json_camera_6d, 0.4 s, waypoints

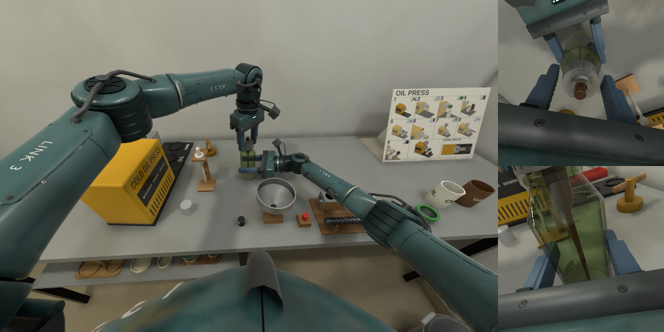R -21 -7 643, -97 1 24, 17 -67 73, 57. L -5 -77 574, -1 73 68, -66 51 -56, 53. Base. Head 3 43. Camera 491, 0 -74 -68
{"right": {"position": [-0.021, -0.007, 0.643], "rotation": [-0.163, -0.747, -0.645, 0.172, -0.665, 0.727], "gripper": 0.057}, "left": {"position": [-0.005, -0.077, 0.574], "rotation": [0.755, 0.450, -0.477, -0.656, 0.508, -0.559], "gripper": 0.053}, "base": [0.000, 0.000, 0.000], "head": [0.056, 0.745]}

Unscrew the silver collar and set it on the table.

{"right": {"position": [-0.020, 0.001, 0.649], "rotation": [-0.176, -0.746, -0.642, 0.173, -0.666, 0.726], "gripper": 0.047}, "left": {"position": [-0.004, -0.077, 0.576], "rotation": [-0.049, 0.672, -0.739, -0.999, -0.041, 0.029], "gripper": 0.053}, "base": [0.000, 0.000, 0.000], "head": [0.056, 0.745]}
